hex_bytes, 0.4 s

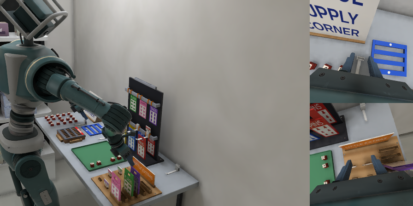R -74 763 1282, 41 87 28, 57 0 -82, 57. L -425 817 1919, 43 87 26, 52 0 -85, 40. Base. Camera 866, 2 34 94, 100 -7 0

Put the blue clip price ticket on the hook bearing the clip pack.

5FF89BA467F680D7F97AC800800800800800800A36800800800
